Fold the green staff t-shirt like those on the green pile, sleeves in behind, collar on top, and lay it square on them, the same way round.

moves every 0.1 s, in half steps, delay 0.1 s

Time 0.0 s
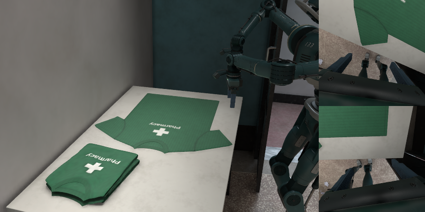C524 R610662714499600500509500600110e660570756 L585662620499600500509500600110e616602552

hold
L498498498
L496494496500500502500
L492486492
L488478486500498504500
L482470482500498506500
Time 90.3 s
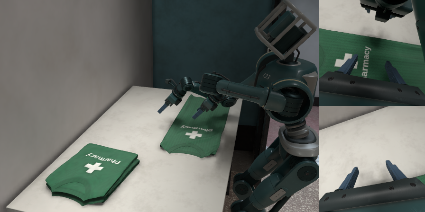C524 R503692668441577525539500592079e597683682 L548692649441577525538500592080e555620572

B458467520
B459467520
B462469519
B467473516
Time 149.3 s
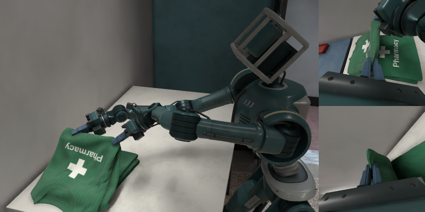C524 R406670556409532473518589543007e528661594 L452670537420560498534547581009e517615470

R508520522504498498500 L508518522
R508520522 L508518524496500500500
R508520522504498498500 L508520522
R508520524 L510520522498500500500
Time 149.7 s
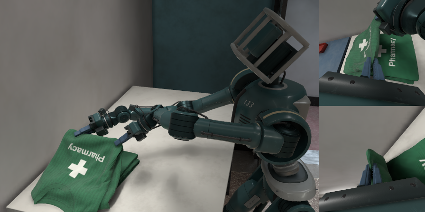C524 R408674560410533473519587545007e529663597 L453673541420560497533549581009e517617475

R508518522504500498500 L510520522498500502500
R508520524504500498500 L508520522498500502500
R508520522504500498500 L508520524498500502500
R508522522 L508520522496500500500
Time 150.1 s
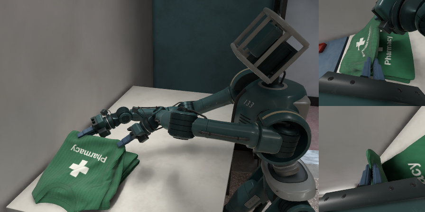C524 R410679566410536473520586548007e531666601 L455679547419559495532551580009e516621482

R508520522504498498500 L510520522
R508520522504498498500 L510520522498500502500
R508522522504500498500 L508520522498500502500
R508522522 L508520524498500500500
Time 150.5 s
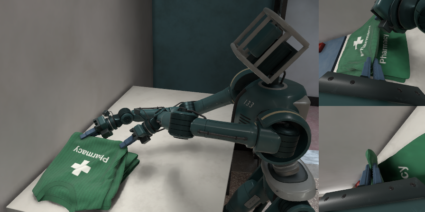C524 R411682570411537473520584550007e533668604 L457683551419559494532553579009e517623487

R508520522502500498500 L508520522498500500500
R508520524504500498500 L510520522498500502500
R508520522504498498500 L510518524498500502500
R510520522504498498500 L510518524496500502500
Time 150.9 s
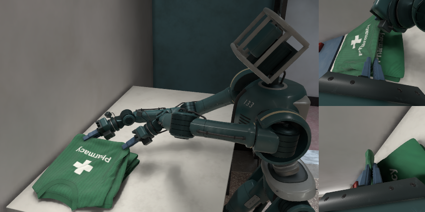C524 R413688575412539474521583552007e535670608 L459688557419558492531554578009e518627494

R510520524504500498500 L508518522
R510518522504500498500 L510518522498502500500
R508518522504500498500 L510518522498502500500
R508518522 L510518522498500502500
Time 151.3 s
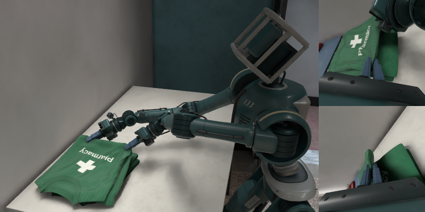C524 R415692580412541475522581555007e537671611 L461692562418557492532556576009e520631500

R508516522502500498500 L510516522498500502500
R508514518504498498500e506496518 L508514518498500500500
R508512516 L506510514498500500500
R506508512502500498500 L506510512
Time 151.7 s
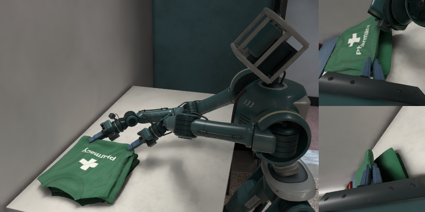C524 R417695585413542475522579556007e538671615 L462695566418556490531558575009e522634505

R504508510 L506508510
R502506506 L504504506498500500500
R502504504 L502502504
hold
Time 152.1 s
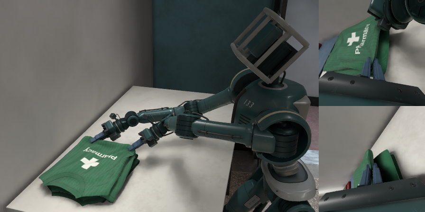C524 R417697586413543475523579557007e539671615 L463697568418556490531559575009e523635507

hold
hold
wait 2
R500500500502500500523 L500500500500500500522
hold
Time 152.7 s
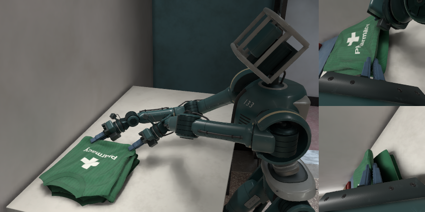C524 R418697587413543475523579557009e539671616 L464697568418556490531559575009e523635507

R500500500500500500500
hold
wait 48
R500500502 L500498502
R502498504 L502496502
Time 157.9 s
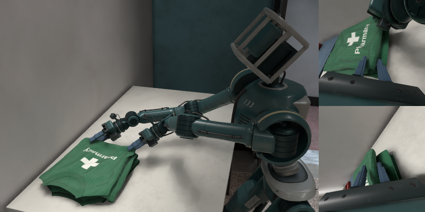C524 R418697587413543475523579557030e539671615 L464697568418556490531559575031e523635507

R504496506 L504494504
R504496506 L506494506
R506494508 L508492508
R508492512 L508490508
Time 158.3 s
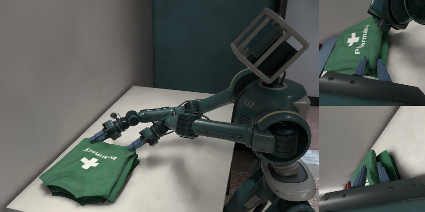C524 R418696588413543475523579557030e540671617 L464696569418556490531559575031e524635508

R508490514 L510486508
R508488514 L512484508
R510486516 L512480508
R512482518 L514476508
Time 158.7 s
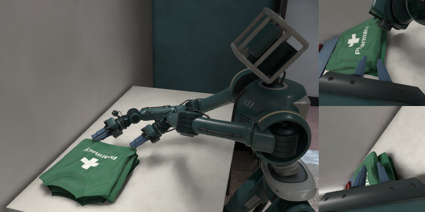C524 R420694591413543475523579557030e542672621 L467692571418556490531559575031e524632509

R514480518 L516474508
R516478520 L516470506
R518478520500500498500 L514466504502500500500
R520476520502500498500 L514464498506498496500
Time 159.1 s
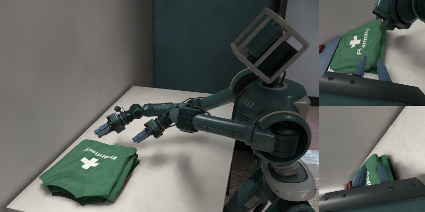C524 R423690595413543475523579557030e544671624 L470687572418556490531559575031e524629509

R524474520506498496500 L514462494508496492500
R526472520510498494500 L514462488510496490500e488478472
R530472520512498494500 L514460482510498488503e485480462
R534472519512498492500 L512458476512496488500
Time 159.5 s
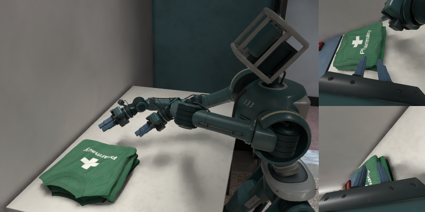C524 R428684599415547477525576561030e547669631 L473679571421561492532553579031e522623505

R536472519512498492503 L510456474512496488500
R538472521512498492500 L508456474512496488500
R540470521512496492500 L504454474512496486503
R540470521514496492500 L502456474512498486500
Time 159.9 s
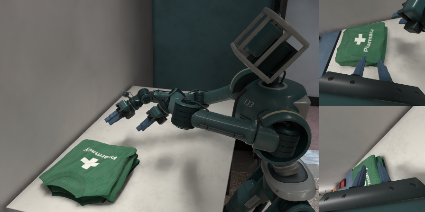C524 R436678604418554480528568568033e551666637 L476669566427568496535542584034e519618495

R540470523514498490504 L500458472510498486500
R540470523512498490500 L498458472508498486500
R540470525512498490500e516468530 L496458470506498484505
R540470525512498490500 L496458470506498484500
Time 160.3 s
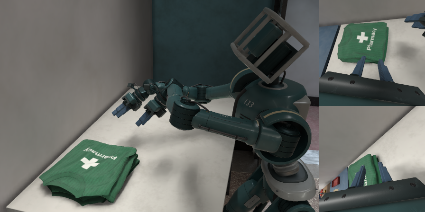C524 R446670609423561485531558576037e556659645 L476658559436577501537530588041e518612483

R540472525512498490506 L494458468508496486503
R538472525512498490500 L494460468508496486500
R538472525512498490503 L492462468506498486503
R538472523510498490500 L490462468506498486500
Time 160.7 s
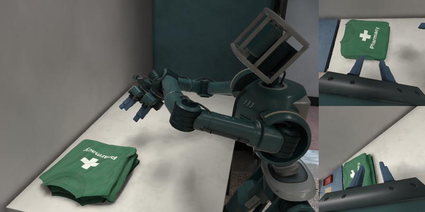C524 R454665614427567490534549580043e558655649 L475650553444583504538521590045e518610477

R536474523510498492503 L490464468506498486503
R534474523510498492500 L488466468506498488500
R534476521510498492504 L486468468506498488503
R532478520510498492500 L486472470506498488500
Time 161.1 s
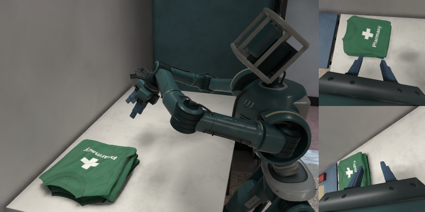C524 R462659619431573494535540585049e561650653 L473642545452588508539513591051e519608470

R528480520508498492500 L488474472506498490503
R526482518508498492500 L486476474506498490500
R524484514508500494505 L486478476504498492500
R522484514506500496500 L488482480504500492500
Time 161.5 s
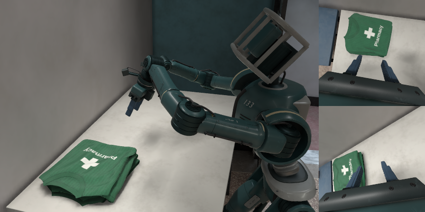C524 R469654623436577498536532588053e564646655 L470636539460591512539505592057e519607466

R518488512504500496500 L490484482504500494503
R514490508504500496500 L490488484502498496500
R510492506504498498500 L492492488500498496500
R506496506502500498500 L496494494
